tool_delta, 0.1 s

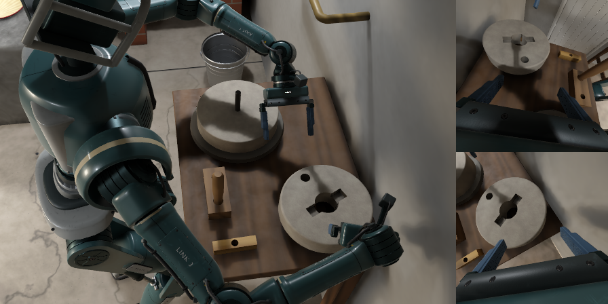R 306 1003 496, 7 84 53, 99 3 -17, 110. L 170 1012 791, 9 67 -74, -99 -4 -15, 110. Base. Camera 1148, 1 81 58, 100 -1 0

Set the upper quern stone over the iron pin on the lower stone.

R495500506508501486500 L516478530508485495500 B500500500
